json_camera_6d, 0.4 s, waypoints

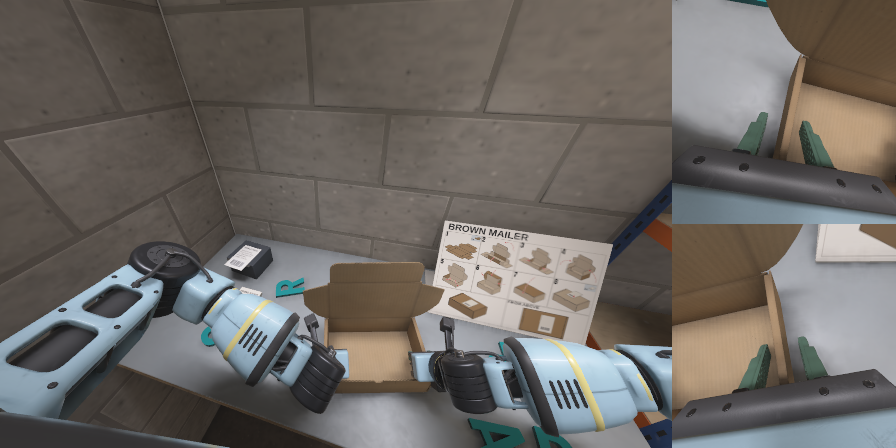R 220 341 578, -2 35 94, 100 -2 3, 39. L -30 330 559, 0 38 92, 100 -3 2, 45. Base. Camera 659, 0 -81 -58
{"right": {"position": [0.220, 0.341, 0.578], "rotation": [-0.031, -0.937, 0.347, 0.999, -0.021, 0.032], "gripper": 0.039}, "left": {"position": [-0.030, 0.330, 0.559], "rotation": [-0.033, -0.924, 0.381, 0.999, -0.029, 0.016], "gripper": 0.045}, "base": [0.000, 0.000, 0.000]}

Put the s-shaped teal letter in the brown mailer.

{"right": {"position": [0.224, 0.308, 0.561], "rotation": [-0.023, -0.914, 0.405, 0.999, -0.009, 0.037], "gripper": 0.039}, "left": {"position": [-0.099, 0.295, 0.541], "rotation": [0.062, -0.880, 0.472, 0.998, 0.050, -0.039], "gripper": 0.059}, "base": [0.000, 0.000, 0.000]}
